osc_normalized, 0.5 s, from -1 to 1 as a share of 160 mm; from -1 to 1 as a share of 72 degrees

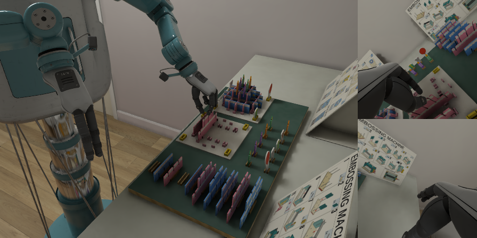R 473 19 330, 0 0 -100, 100 0 0, 96, tips 15 -12 123, 21 106 124, 4 106 125. L 254 444 125, 4 4 -100, -83 -56 -5, 1, tips 15 -35 124, 16 -58 125, 6 -44 71. Base. Camera 1008 -53 710, -73 38 -56, 48 88 -3

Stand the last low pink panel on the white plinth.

[0.000, 0.000, 0.000, 0.000, 0.000, 0.000, -1.00, 0.000, 0.000, 0.000, 0.000, 0.000, 0.000, 0.000, 0.000, 0.000, 0.384, -0.592, -0.103, -0.015, 0.017, -0.020, 0.99, 0.000, 0.000, 0.000, 0.000, 0.000, 0.000, 0.001, 0.000, 0.014, 0.000, 0.000, 0.000]
